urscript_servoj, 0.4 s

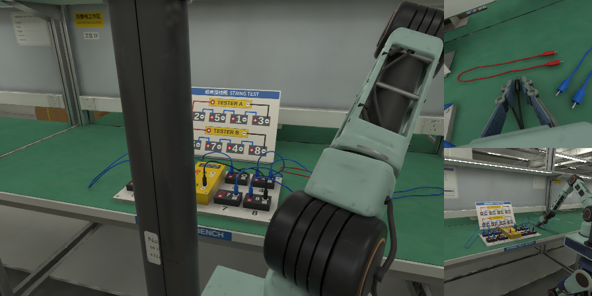R joints 21 47 24 113 16 -30 150, 688 -17 873, 78 -1 -63, -1 -100 1, 21. Torso joints 351. Base. Camera -262 10 1357, 86 35 -37, 37 -93 -1
servoj([0.3725, 0.8263, 0.4124, 1.9738, 0.2767, -0.5270, 2.6160])
rq_move(216)
set_torso([0.351])
set_base([0.000, 0.000, 0.0000])

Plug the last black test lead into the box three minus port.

servoj([0.3643, 0.8293, 0.4049, 1.9700, 0.2848, -0.5248, 2.6091])
rq_move(255)
